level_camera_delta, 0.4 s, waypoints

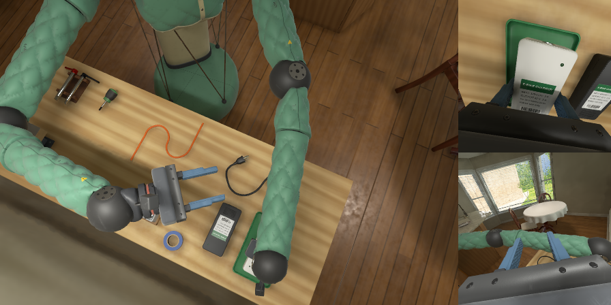R -27 627 109, 95 16 26, 26 0 -97, 50. L 111 989 -34, 5 99 13, -89 -2 46, 70. Camera 1041, 0 96 27, 100 0 0

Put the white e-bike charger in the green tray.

R500500500 L499507500500500500490
